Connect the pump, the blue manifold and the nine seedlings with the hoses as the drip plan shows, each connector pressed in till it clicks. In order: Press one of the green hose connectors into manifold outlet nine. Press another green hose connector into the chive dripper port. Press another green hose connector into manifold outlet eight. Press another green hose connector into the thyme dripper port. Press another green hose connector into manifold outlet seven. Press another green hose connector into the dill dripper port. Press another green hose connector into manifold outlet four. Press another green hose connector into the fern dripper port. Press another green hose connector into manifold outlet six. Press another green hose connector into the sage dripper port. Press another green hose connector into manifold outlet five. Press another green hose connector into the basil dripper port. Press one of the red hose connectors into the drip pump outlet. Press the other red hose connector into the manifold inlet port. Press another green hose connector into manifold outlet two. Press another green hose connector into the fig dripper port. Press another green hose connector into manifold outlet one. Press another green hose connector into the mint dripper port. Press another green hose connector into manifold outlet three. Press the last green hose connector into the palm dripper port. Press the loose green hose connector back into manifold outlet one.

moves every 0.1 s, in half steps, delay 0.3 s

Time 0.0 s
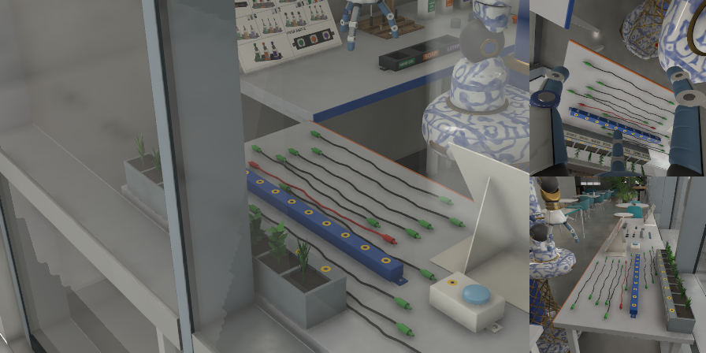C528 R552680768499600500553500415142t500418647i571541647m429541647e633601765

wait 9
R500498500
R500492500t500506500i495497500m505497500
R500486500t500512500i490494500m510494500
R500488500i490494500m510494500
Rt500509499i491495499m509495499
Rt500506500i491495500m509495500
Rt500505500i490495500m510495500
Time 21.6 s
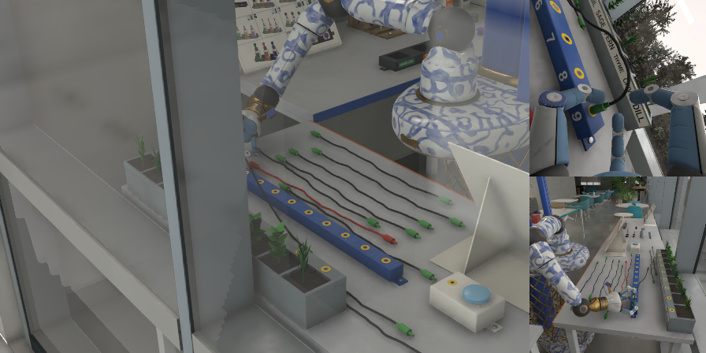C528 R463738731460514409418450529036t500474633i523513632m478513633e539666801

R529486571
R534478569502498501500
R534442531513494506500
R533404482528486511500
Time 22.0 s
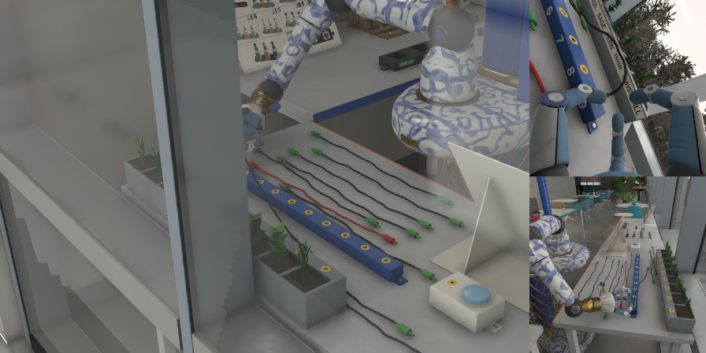C528 R467736740460514410418450529035t500474633i523513632m478513633e543663805

R532404440547474522500
R530428421560464532500
R525456417561456539500
R524476419560450541500
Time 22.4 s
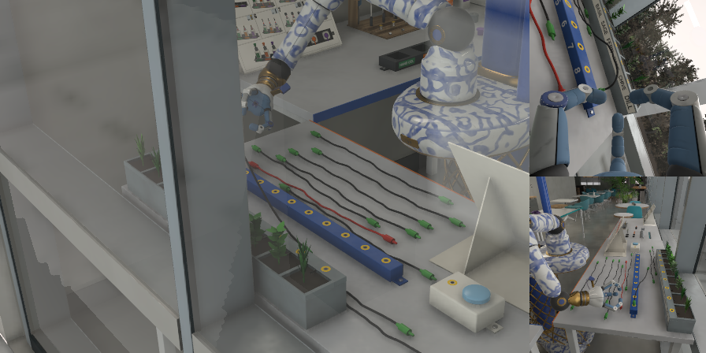C528 R473728748461519410419446524035t500474633i523513632m478513633e549648807

R523492418556446541500
R524500414552444540500
R523506412549440536500
R524508410548436535500
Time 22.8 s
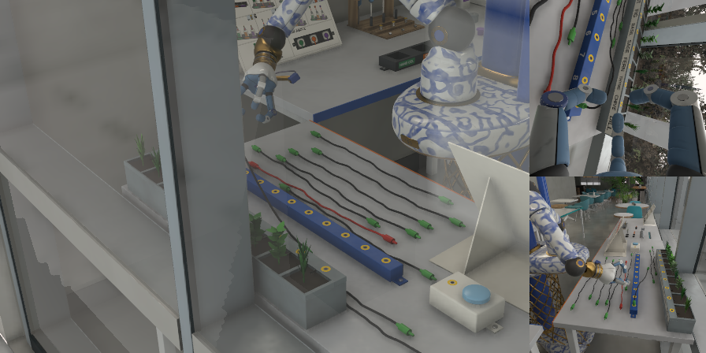C528 R480715730478551417438427471035t500474633i523513632m478513633e550625791

R523510407545434532500
R524508405543432531500
R524510405541430530500
R524512405540430527500
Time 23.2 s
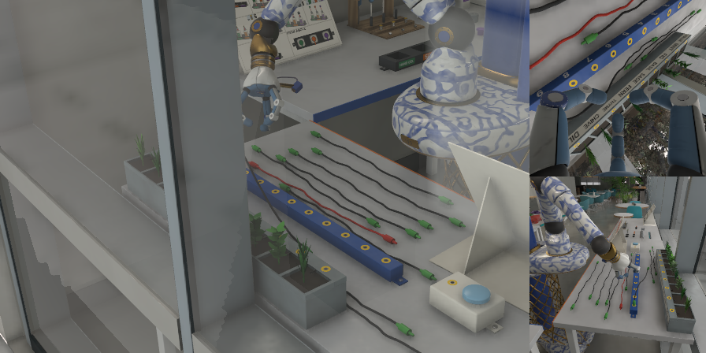C528 R485717712493575434480434428035t500474633i523513632m478513633e547615772

R524512405539430525500
R525514403538428522500
R524516405539426520500
R523518407537424519500
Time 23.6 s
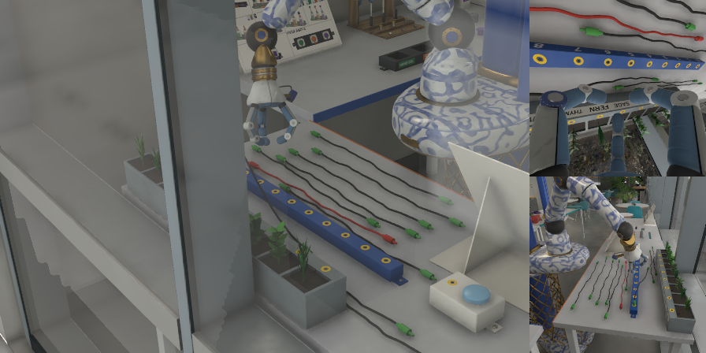C528 R490719695502589454527456414035t500474633i523513632m478513633e545612750

R522520409534424516500
R523522412534422513500
R522524413531420510500e507552400
R523526412528418506500
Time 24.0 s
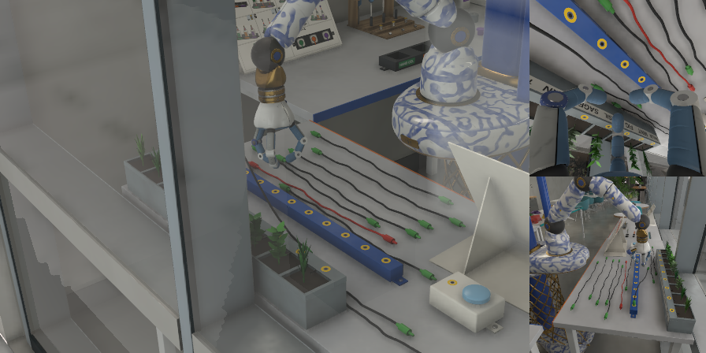C528 R495723674503599486578488438035t500474633i523513632m478513633e545616728

R525530408525418503500
R525540403521420498500
R524560410512436497500
R519578425503456497500
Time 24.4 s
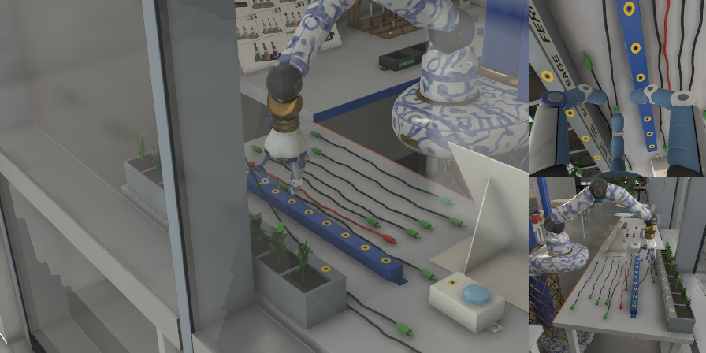C528 R499727658499600506599502483035t500474633i523513632m478513633e545627707

R512574455499478497500
R506558483498492499500
R497536497
R493526497t500494502
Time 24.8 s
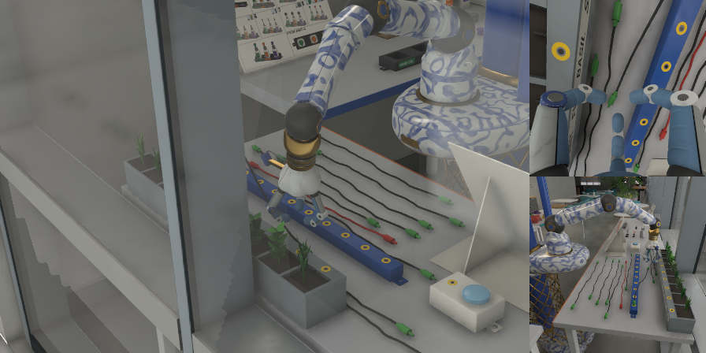C528 R504739638493598517593500536035t500474633i523513632m478513633e547645692

Rt500492502
Rt500491503
Rt500490503
Rt500490503
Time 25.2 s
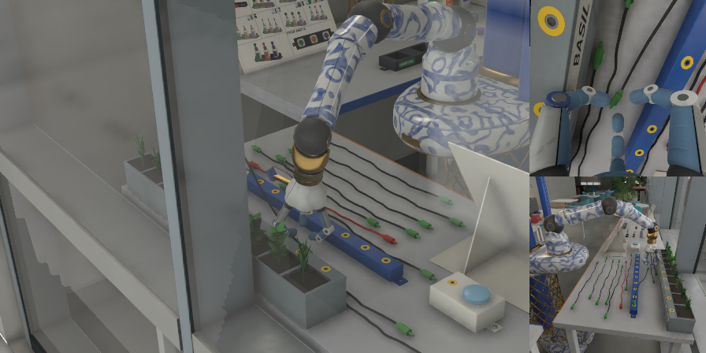C528 R506744636489598515592504540032t500480631i523513632m478513633e547647690

R493520501t500495503i498499501m502498500
R505536513505502489500t500499501i498499499m502498499
R516556527505504489500t500503499i494497497m506496497
R513558524505504489500t500508496i490495494m510494494
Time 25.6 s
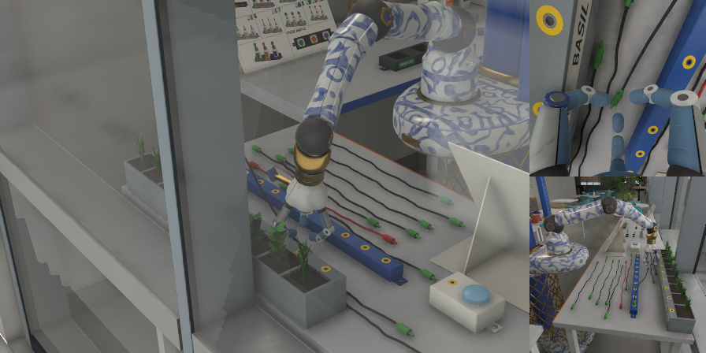C528 R506745636488598513592506539033t500478631i523513632m478513633e547646691

R509542515i492496496m508495495
R504526506t500507497i492495496m508496495
R501522503t500495503i501501504m498502504
R498512499i501500505m495503505
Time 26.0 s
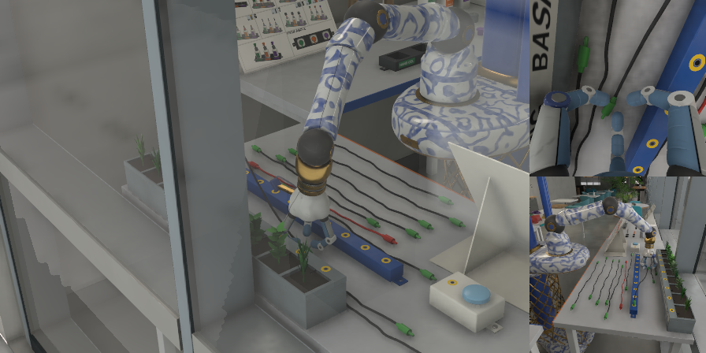C528 R508753639491599514592503538023t500480631i518510630m483509630e546648691

R498506499i501500505m493503506
R496508498i498499502
R496508498i496498500
R496508498i496498500
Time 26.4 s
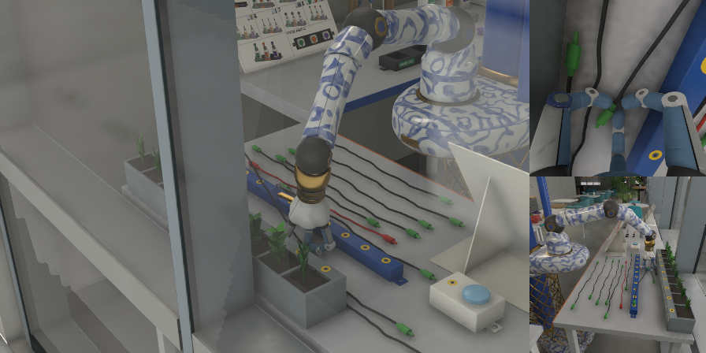C528 R509757639493599515593501538013t500483630i513508629m489507627e545651691

R495508497i496498500
Ri496498501
R496508500i496498501
R496508500i496498501
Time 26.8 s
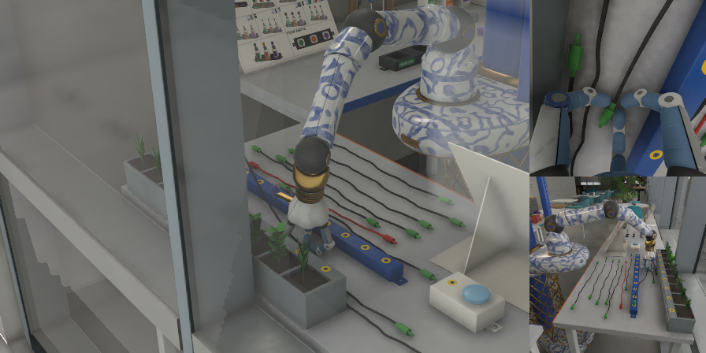C528 R508757639493599515593501538015t500481631i511507632m489509629e545652691

R496508500i496497501
Ri497497501
Ri497497501
Ri497498501
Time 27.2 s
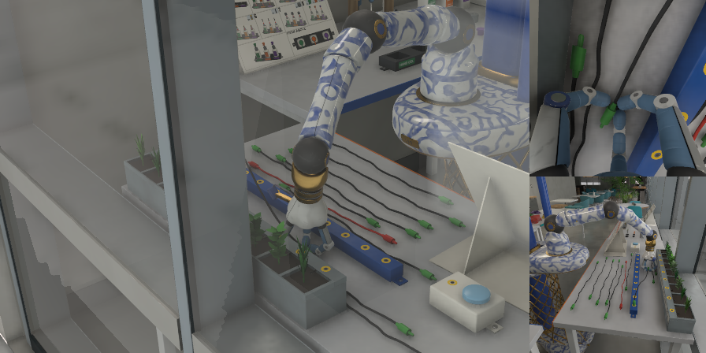C528 R507756639493599515593501538013t500480631i506504632m488510629e545652690

Rt500503500i499499499m498498502
Rt500506498i495497495m503495499
R498506499t500510496i491495491m507493496
R499502502t500509496i490494491m508493496
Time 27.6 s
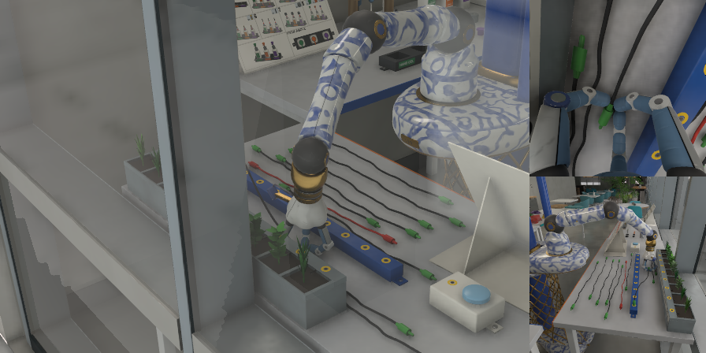C528 R507756639493599515593501538010t500480631i502501632m487510629e545652690

R499496502t500508497
R499488502
R499480502i491494493m505496497
R499472502t500504499i494496497m502498500
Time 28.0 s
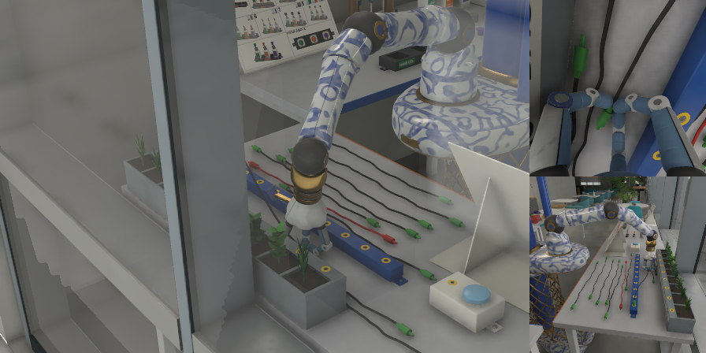C528 R507757639493599515593500538004t500484630i500501630m490507628e545653690

R499464502i495496497m501498500
R496452505
R484430517501492498500t500505498
R465414532502480496500m502498499
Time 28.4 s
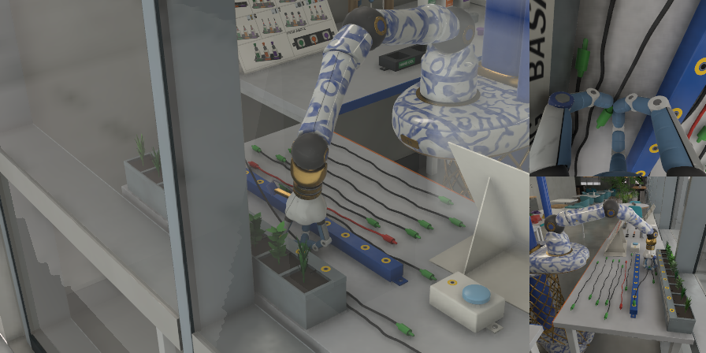C528 R507753639493599515593501538003t500484631i500501631m490507630e545650691

R441424556500456500500i494495495m503497498
R419444575495438506500t500506497i493494494m505496497
R410460584492432523500t500507496i491494493m506496496
R409464588490434540500t500508495i490493491m507495495
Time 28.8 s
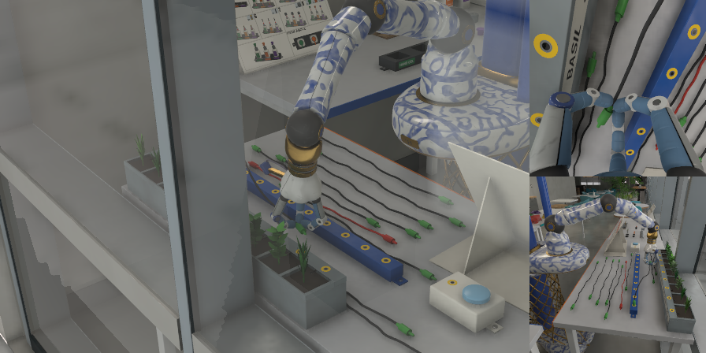C528 R503740642493599515590500544004t500484632i500502632m489507630e545641696

R412468585496436551500t500510495i489492490m508494495
R416472582502444554500t500510494i488492489m509494494
R432480566506458545500
R451484550507470536500t500511494m510494493
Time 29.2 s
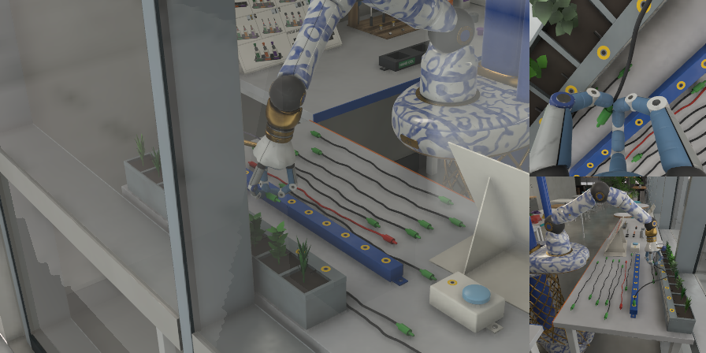C528 R485730658473596503560514579003t500484633i500501632m490507630e543626712

R457488540509478533500
R460486539510480531500e527494466
R456488543515480534500e503502495
R449486549522478539500
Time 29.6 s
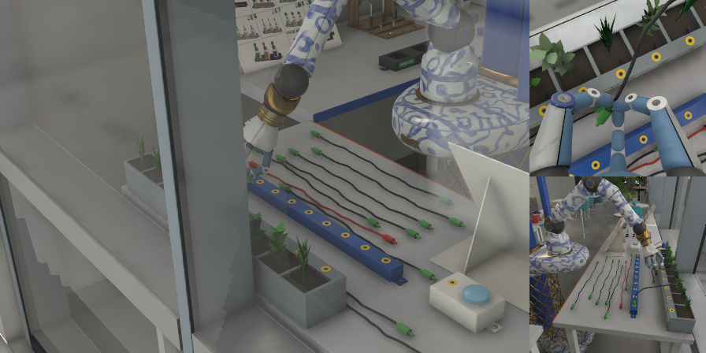C528 R471725671447584493528525593003t500485633i500501632m490506631e549617716

R442486550524478544500
R433484555526480554500
R421484567527484565500
R411492573525492571500
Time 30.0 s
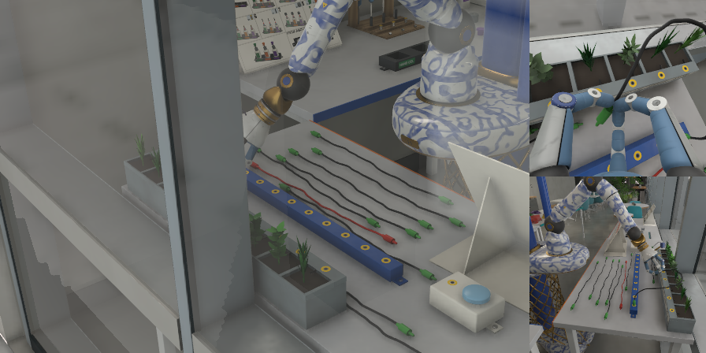C528 R460722682427568492505518598003t500485633i500502633m490507631e550617714

R411500573518500570500
R431510559511504553500t500510493
R458520538506504529500e462572502
R480516519503502512500m510493492
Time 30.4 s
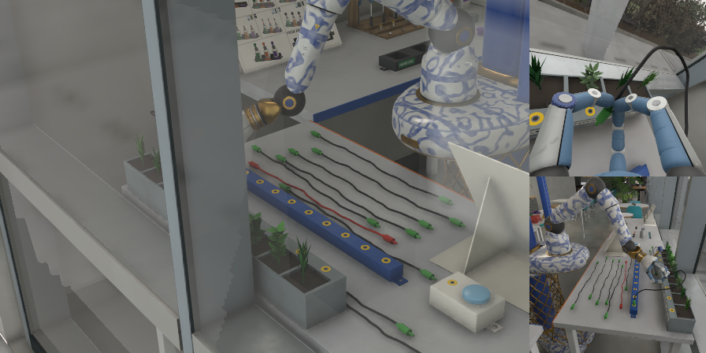C528 R443718696406535493492498600002t500486633i500502632m490507631e540626718

R494508508m510494493
R499502502501500503500t500509494i490492490m509494494
Rt500506496i493494494m505496497
Rt500505497i495495495m504497498
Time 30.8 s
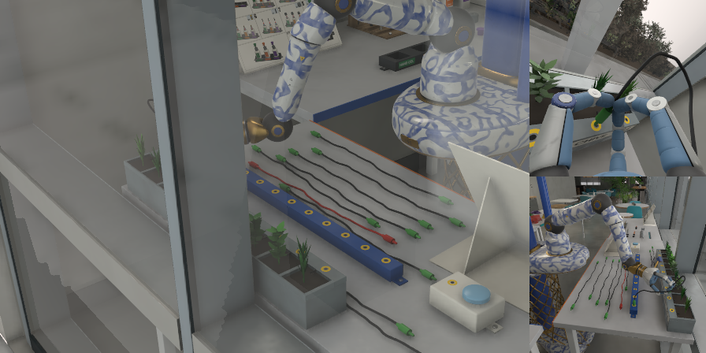C528 R433720704401511497496491599002t500486633i500502632m490507631e531641718

hold
hold
hold
R497508501508500506500
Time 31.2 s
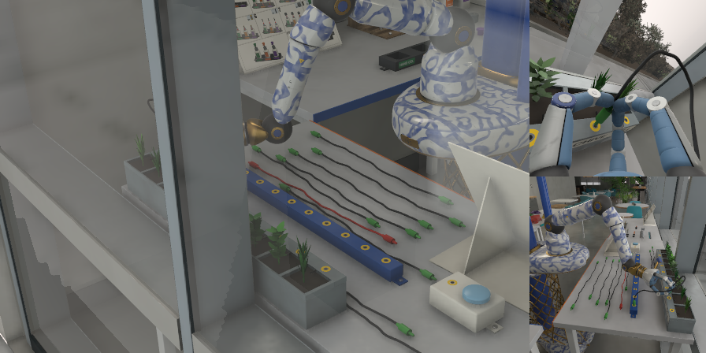C528 R433721705401510497496491599003t500485633i500502633m490507631e531642718

R496516500515500511500
R493520501511498510500t500506496i494495494m505497497
R492516503i494495495m504497497
R490512507
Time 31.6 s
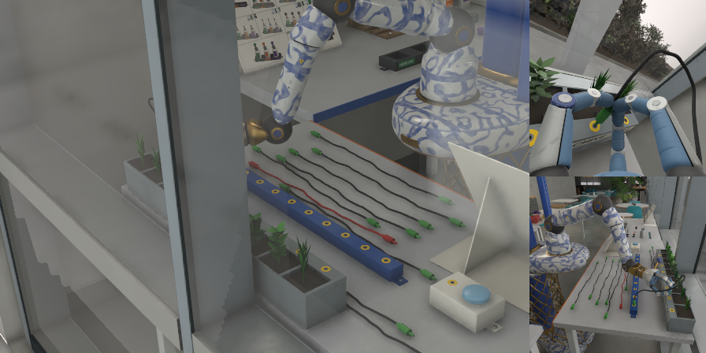C528 R433721705400509497496489599003t500485633i500502633m490507632e531643718

R490512507
R491512505
R497512503i494494494
R504510502t500507496i492493493m506496496
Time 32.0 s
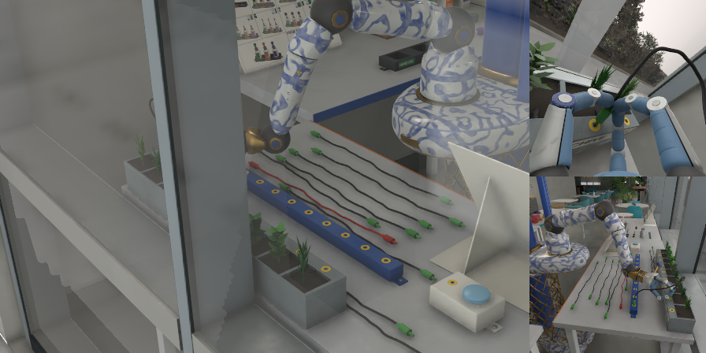C528 R431724705400505496496484599003t500485633i500502633m490507631e529649716

R511508501t500508495i491493491m507495495
R519506498t500509494i490492490m508494494
R524506496t500510494i489491489m510494493
R520508496t500511493i488491488m511493492
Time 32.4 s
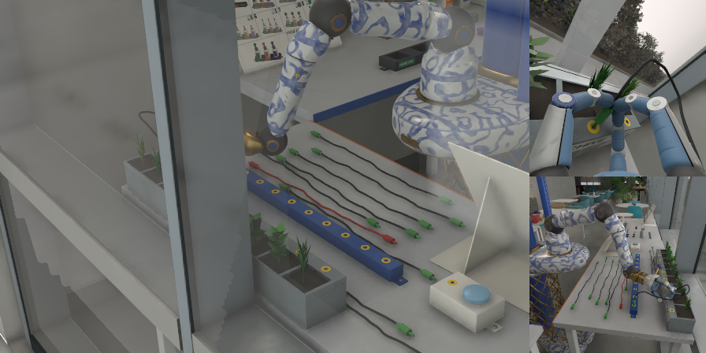C528 R429726706400504496496484599003t500485633i500502633m489507631e529650717

R512508499
R506506501
hold
hold
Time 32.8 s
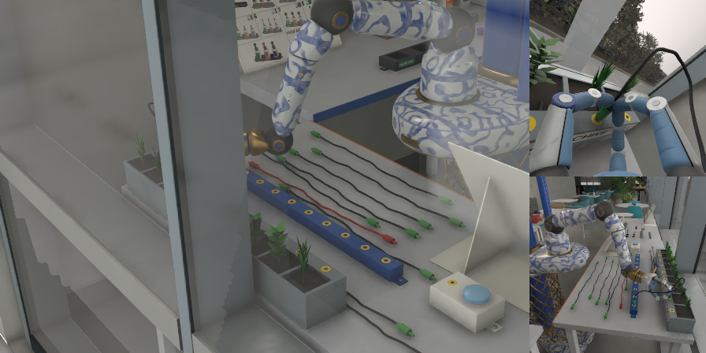C528 R433726705400505496496484599003t500486633i500502633m490507631e530649716

hold
hold
hold
R499506497520500494500
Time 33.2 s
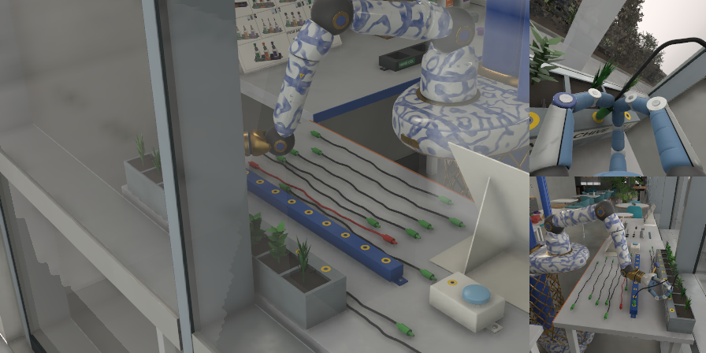C528 R434726705400504496496484599003t500486633i500502633m490507632e530649716

R497504497539498492500e511488485
R498504495549496490500
R497504497547496489500
R499506497530498492500
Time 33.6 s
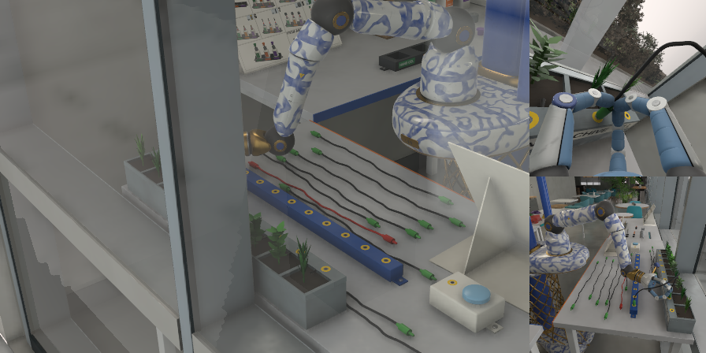C528 R434726706400505496496483598003t500486633i500502633m490507632e530648715

R501506498512498497500i488491488
hold
hold
hold
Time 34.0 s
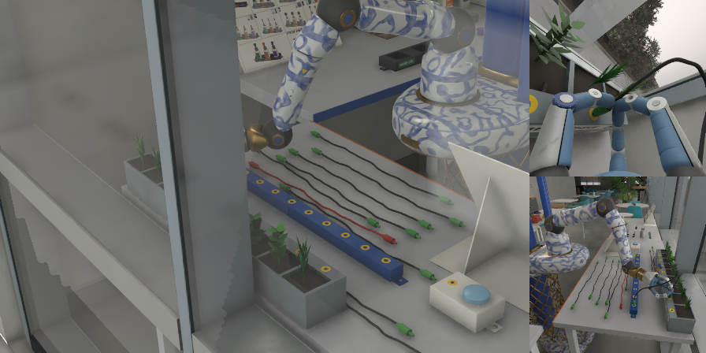C528 R433726704401513497491452587002t500486633i500502633m490507632e533646711

R505504503t500512491i485489484m513491489
R509502504t500518486i479485475m520487481
R509506504t500520483i477484470m523486477
R504512502
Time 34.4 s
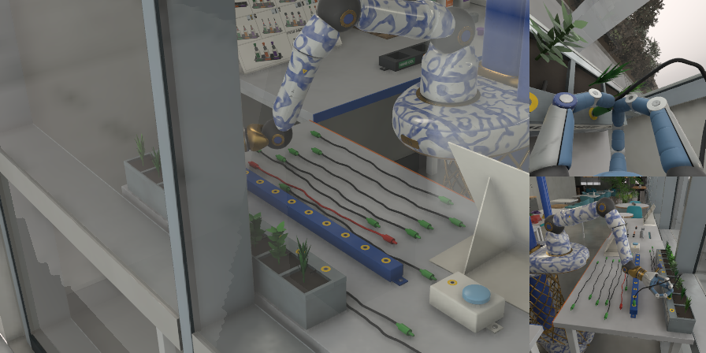C528 R433726704401513496490451587002t500486633i500502633m490507632e533646711

R502516501t500520483m523487476
R502522501
R502524501t500520484
R502526501
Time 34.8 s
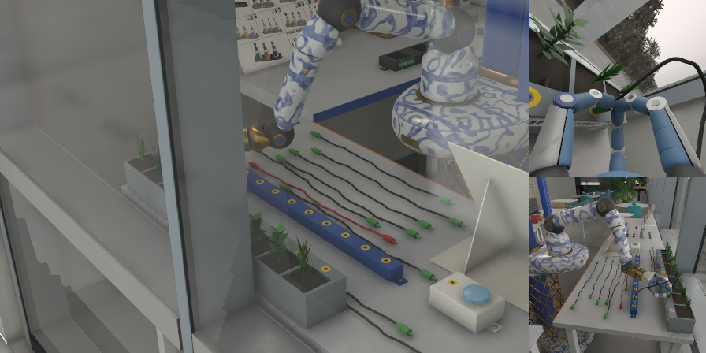C528 R434726705401512496491451587001t500487632i500502632m491506631e533645711

Rm523486476
R502524501
hold
hold
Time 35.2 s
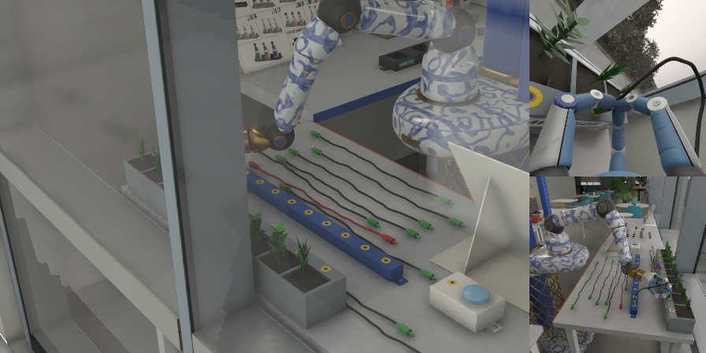C528 R434727704401512496491452587001t500489632i500503632m491506632e533647710

R504508502t500518486i479485475m521487479
R504500502t500512492i489491487m514491489
R504496502t500499499i508502498m500499499
R502492501t500489501i520508500m490505501e501486507
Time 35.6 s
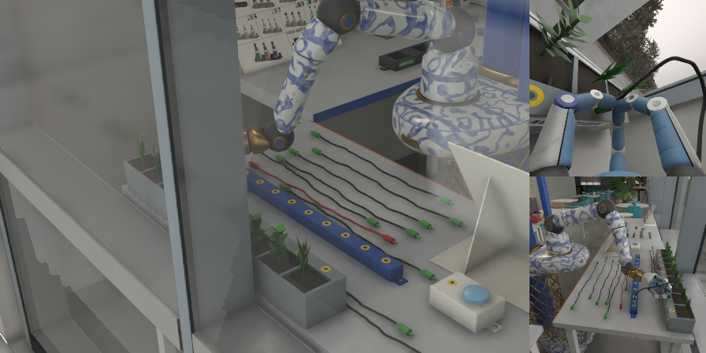C528 R434727704401512496491452587001t500488633i500503632m491506632e533647710

R502492501t500484500i526511499m487506501
Rt500484500i525511500
Rt500493499i513507500
Rt500500499i502502501
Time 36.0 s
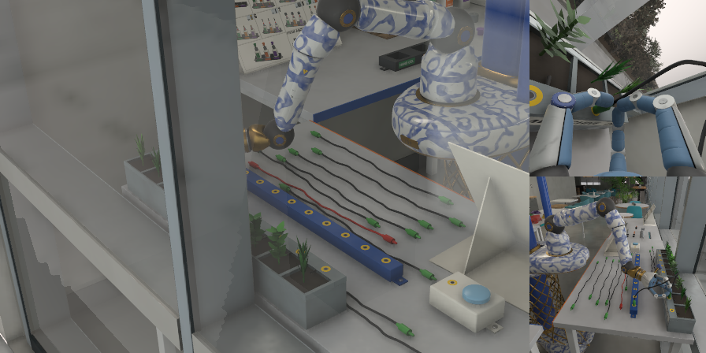C528 R434726705401513496490451587013t500482633i509506631m487508632e533645711

Ri497499502
Ri496498501
Rt500501500
hold
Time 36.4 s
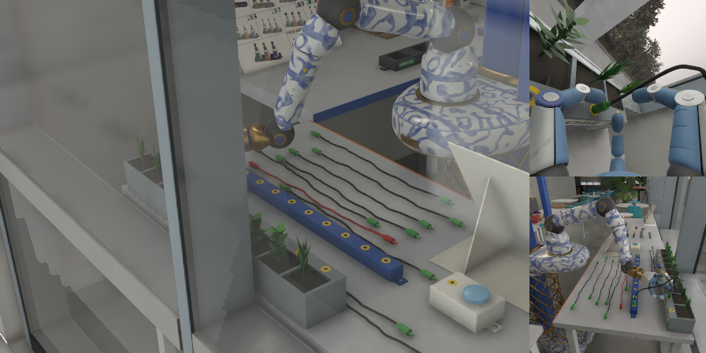C528 R434726705401513496490451587039t500472632i526515632m478513633e533645711

hold
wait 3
R513496501
R528490502
R547488502
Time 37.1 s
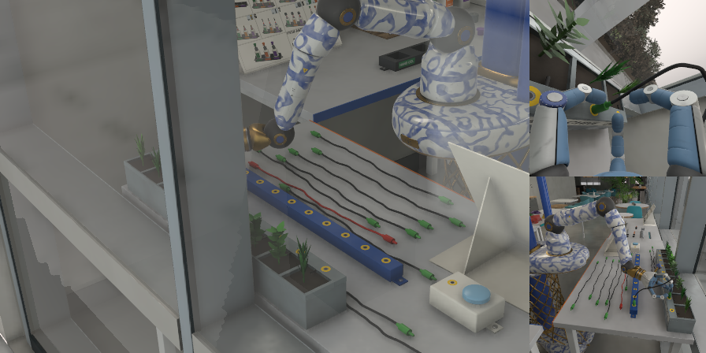C528 R434726705401513496490451587036t500474632i523513633m478513633e533645711

R563488503
R576486502
R581476502500502500500t500497501i503502500m497502500e528456493
R559432501t500492503i507504503m492504503e541426508
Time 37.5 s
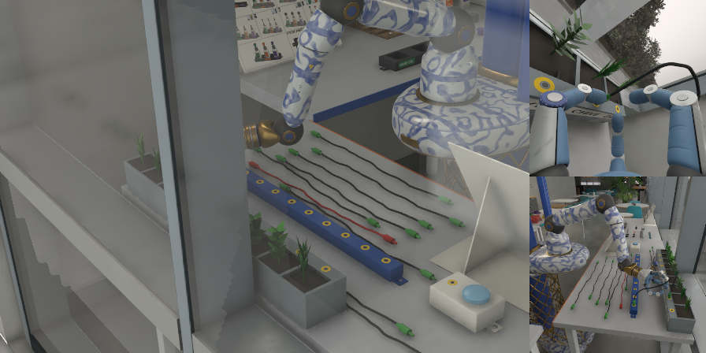C528 R441724705401513496490451587036t500474632i523513633m478513633e535641710

R534390498496502498500t500489507i512507509m488507509e559396525
R534404483484506486500t500485513i515509514m488507512
R545446466469514472500t500484511i516509510m484509510
R549486452453526463500t500482507i516509506m484509506
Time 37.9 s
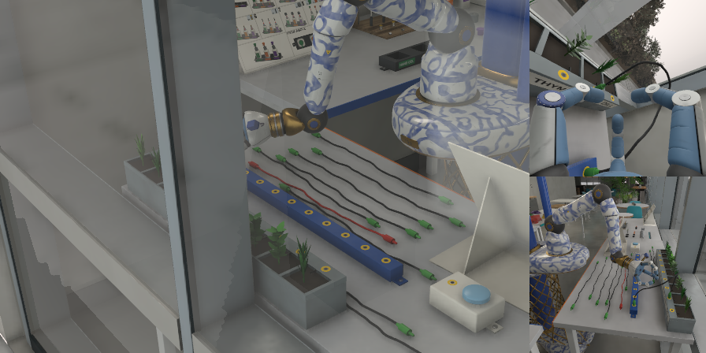C528 R455714705401514497490451587045t500469634i526515634m473515635e541631710

R547508447443536461500t500482502i515509501m483510502
R544514443440546463500t500481499i516509500m484510500
R542510442440552468500t500480499i516509500m484510500
R544508439444558474500t500482500i516509500m484509500e515494487
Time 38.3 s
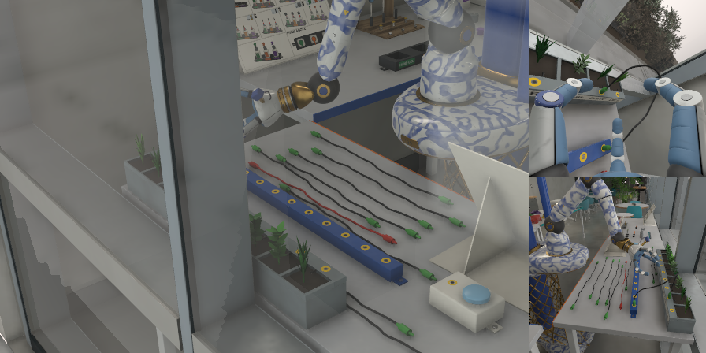C528 R464705698406533503495477597087t500449647i546526647m455526647e554613714

R545508437448562478500t500486501i514508500m486508500
R544510434452568484500
R544512434458572491500t500494500
R544518434466576497500t500497499
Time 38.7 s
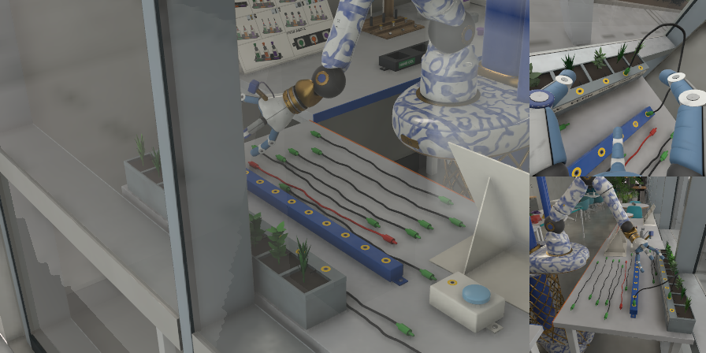C528 R473708686419556518531516594134t500425647i565538647m435538647e560609712

R544520434472578504500t500499499
R541520435474578514500
R540518437476578524500
R537516440476574533500
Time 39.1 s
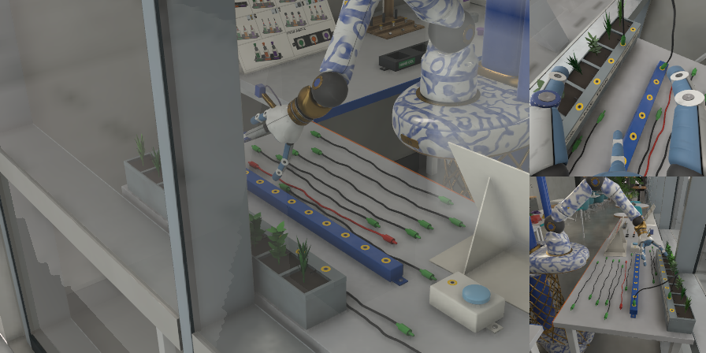C528 R483711673436567537573537558142t500418647i572541647m429541647e558616704

R535516443474566541500
R533530447473552540500
R530548454474536537500
R518556471483518523500
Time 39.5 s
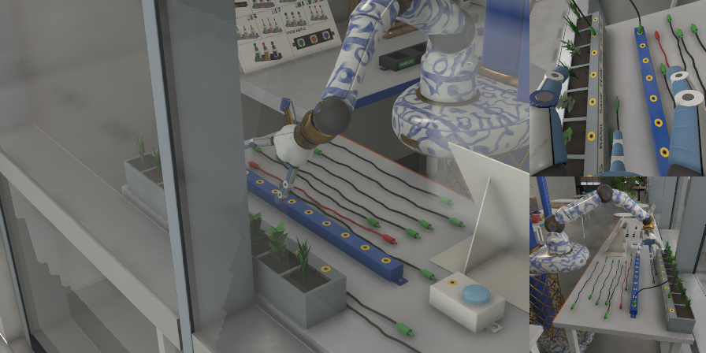C528 R492715660450566556581558505142t500418646i571541647m429541647e558632689

R508548488
R501528498
R500510500
hold
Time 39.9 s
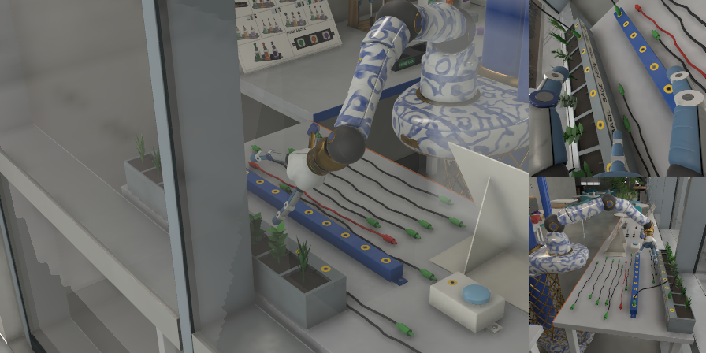C528 R497725652449564558565572477142t500418646i571541647m429541647e562644680

hold
hold
R498530495
R496556489
R494556489
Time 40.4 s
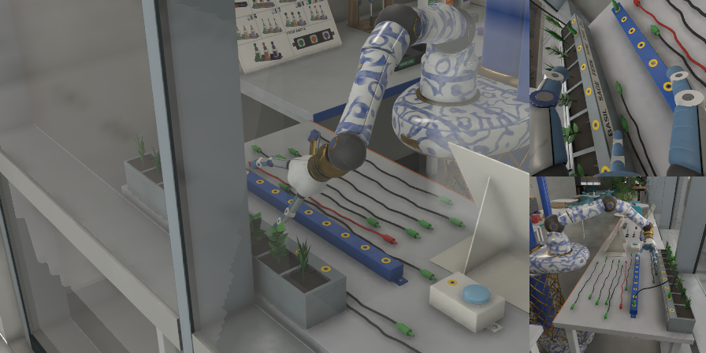C528 R497727652449564558566572478142t500418646i571541647m429541647e562646679

R496538494
R498524499
R498518499
R501512503
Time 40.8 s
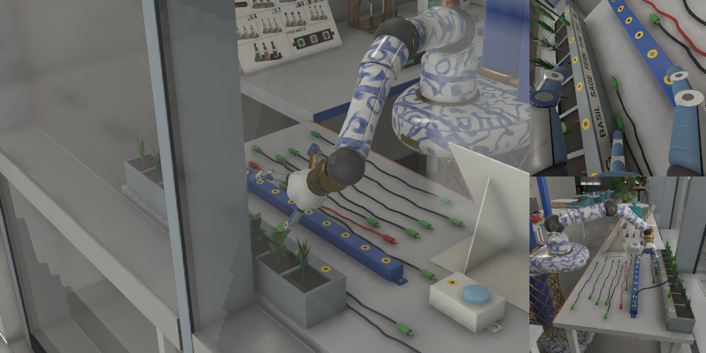C528 R496734651449564558566572478142t500418646i571541647m429541647e561654677

R503506503
R505506504
R506508505m501501500
R511506510
